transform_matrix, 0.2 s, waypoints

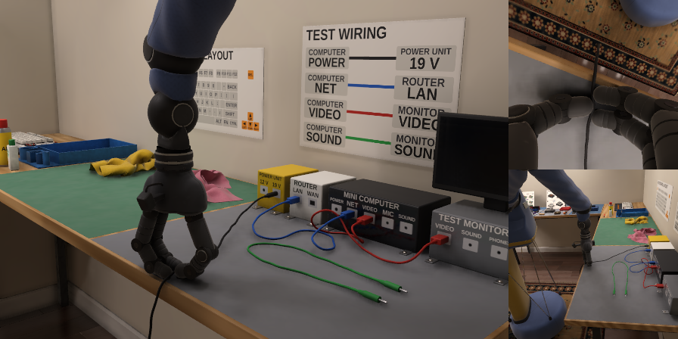R 494 -435 3, 0 0 -100, 5 100 0, 0, tips 0 -12 159, 15 9 161, -15 9 161. Base. Camera -180 -905 345, 88 43 -20, 44 -90 1
matrix: -0.999 0.045 0.001 0.494 0.045 0.999 0.004 -0.435 -0.001 0.004 -1.000 0.003; gripper: 0.000; thumb: 0.000 -0.012 0.159; index: 0.015 0.009 0.161; middle: -0.015 0.009 0.161
base: 0.000 0.000 0.000

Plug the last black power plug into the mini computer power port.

matrix: -0.999 0.045 0.000 0.494 0.045 0.999 0.004 -0.435 0.000 0.004 -1.000 0.002; thumb: 0.000 -0.012 0.158; index: 0.015 0.003 0.161; middle: -0.015 0.003 0.161
